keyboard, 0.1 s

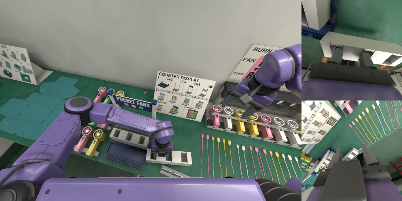R 330 386 235, 0 100 0, 71 0 -71, 64. L 53 656 114, 1 95 -30, 100 -3 -9, 50. Base. Head 0 54. Camera 758, 0 81 58, 100 0 0

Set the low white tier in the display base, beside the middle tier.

L> a26 r2 s1 q1 x10
